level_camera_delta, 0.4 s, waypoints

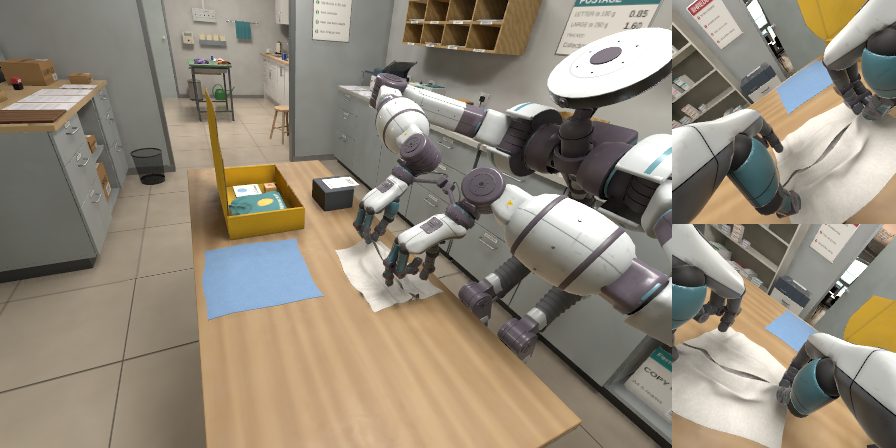R 137 468 724, -4 100 -2, -90 -4 -44, 0, tips 23 55 150, 24 73 154, 6 65 151. L 202 472 568, -4 100 -2, 94 4 35, 48, tips 22 -11 153, 22 -105 154, 9 -55 93. Base. Camera 525, 4 52 86, 100 -7 0

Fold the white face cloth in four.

R500500500500500499500t503527487i504474489m501494497 L501503499500500499489t500492500i499509500m500501500 B500500500
